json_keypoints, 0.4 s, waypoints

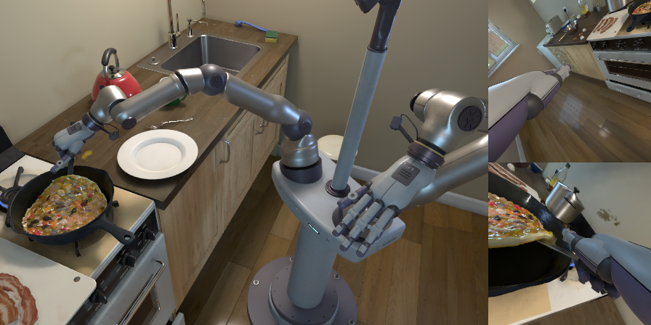R 773 -363 72, 25 -10 -96, 97 2 25, 0, tips 71 105 88, 22 30 71, 5 26 64, -11 23 54. L 281 350 269, 1 0 -100, -99 -15 -1, 34, tips 61 -114 82, 33 -159 106, 5 -170 111, -22 -160 106. Camera 778 627 840, -41 -64 -65, -86 51 4
{"right": {"points": [743.4, -351.3, 187.7, 763.8, -363.7, 69.7, 783.2, -363.2, 74.7], "thumb": [70.9, 105.3, 87.6], "index": [22.3, 30.0, 71.0], "middle": [5.5, 25.9, 63.7], "ring": [-10.9, 23.1, 54.2]}, "left": {"points": [279.1, 349.8, 389.2, 254.0, 345.7, 268.9, 307.1, 353.8, 269.6], "thumb": [61.4, -114.3, 81.7], "index": [33.5, -158.9, 105.5], "middle": [5.5, -170.2, 110.8], "ring": [-22.2, -160.4, 106.3]}}

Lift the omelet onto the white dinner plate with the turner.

{"right": {"points": [733.9, -372.3, 176.5, 761.5, -369.2, 59.3, 780.6, -369.4, 65.5], "thumb": [71.0, 105.3, 87.7], "index": [22.3, 31.1, 66.9], "middle": [5.5, 27.7, 61.4], "ring": [-10.9, 25.1, 52.2]}, "left": {"thumb": [61.4, -114.7, 81.9], "index": [33.3, -158.6, 105.1], "middle": [5.5, -169.8, 111.1], "ring": [-22.0, -160.4, 106.4]}}
